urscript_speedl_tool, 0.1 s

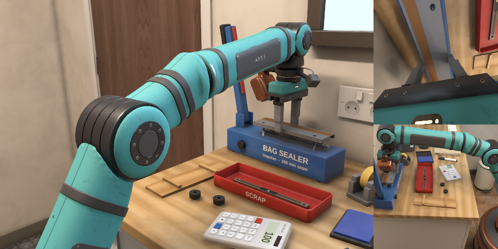R 257 306 965, 0 100 0, -77 0 -64, 57. Base. Camera 417, -1 29 96, 100 4 0

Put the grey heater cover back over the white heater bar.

speedl(in_tool([-0.004, -0.006, 0.022, 0.00, 0.00, 0.00]), a=5)
rq_move(145)
set_base([0.000, 0.000, 0.00])
